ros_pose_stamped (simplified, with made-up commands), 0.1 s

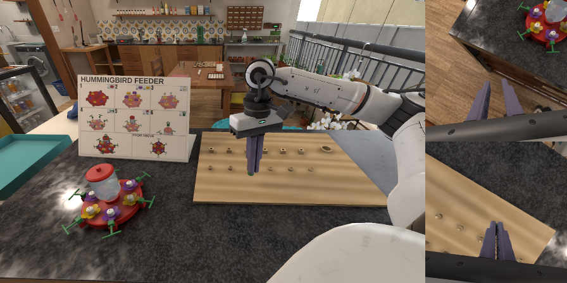R 362 -399 81, -11 3 -99, 34 94 -1, 4. L 398 169 113, 39 -5 -92, -12 -99 0, 26. Base. Head -40 34. Camera 138 -57 440, 63 -53 -56, -65 -76 0
right_pose: {position: {x: 0.3622, y: -0.3994, z: 0.0807}, orientation: {x: -0.170, y: -0.984, z: -0.005, w: 0.055}}
right_gripper: {position: 0.0037}
left_pose: {position: {x: 0.3980, y: 0.1687, z: 0.1134}, orientation: {x: 0.978, y: -0.060, z: 0.199, w: 0.011}}
left_gripper: {position: 0.0261}
base: {forward: 0.0000, left: 0.0000, turn_left: 0.000}
head: {pan: -0.702, tilt: 0.598}

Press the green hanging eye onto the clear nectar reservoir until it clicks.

right_pose: {position: {x: 0.4006, y: -0.3523, z: 0.0827}, orientation: {x: -0.206, y: -0.977, z: -0.009, w: 0.048}}
right_gripper: {position: 0.0005}
left_pose: {position: {x: 0.3982, y: 0.1688, z: 0.1133}, orientation: {x: 0.978, y: -0.061, z: 0.199, w: 0.011}}
head: {pan: -0.700, tilt: 0.599}
